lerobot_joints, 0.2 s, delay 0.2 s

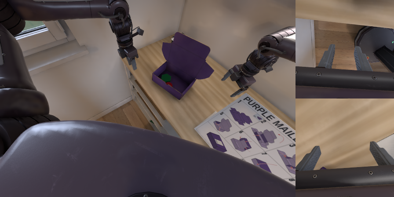R joints 105 41 -126 72 -69 19 8, 574 -341 118, -1 1 -100, -93 -38 0, 103. L joints 115 42 -118 94 -72 21 -79, 523 215 192, 0 -11 -99, -64 -76 8, 40. Torso joints 739. Base. Camera 120 17 630, 45 12 -88, 26 -97 0
{"right_j1.pos": 105.3, "right_j2.pos": 41.3, "right_j3.pos": -125.6, "right_j4.pos": 71.5, "right_j5.pos": -69.2, "right_j6.pos": 19.1, "right_j7.pos": 7.8, "right_grip.pos": 94, "left_j1.pos": 114.6, "left_j2.pos": 42.4, "left_j3.pos": -118.5, "left_j4.pos": 94.4, "left_j5.pos": -72.2, "left_j6.pos": 20.6, "left_j7.pos": -79.1, "left_grip.pos": 36, "t1.pos": 738.5, "forward.pos": 0.0, "left.pos": 0.0, "turn_left.pos": 0.0}

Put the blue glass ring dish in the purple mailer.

{"right_j1.pos": 104.7, "right_j2.pos": 52.4, "right_j3.pos": -127.1, "right_j4.pos": 67.7, "right_j5.pos": -69.4, "right_j6.pos": 17.9, "right_j7.pos": 5.8, "right_grip.pos": 96, "left_j1.pos": 114.6, "left_j2.pos": 42.4, "left_j3.pos": -118.5, "left_j4.pos": 94.5, "left_j5.pos": -72.2, "left_j6.pos": 20.6, "left_j7.pos": -79.1, "left_grip.pos": 36, "t1.pos": 738.6, "forward.pos": 0.0, "left.pos": 0.1, "turn_left.pos": 0.0}
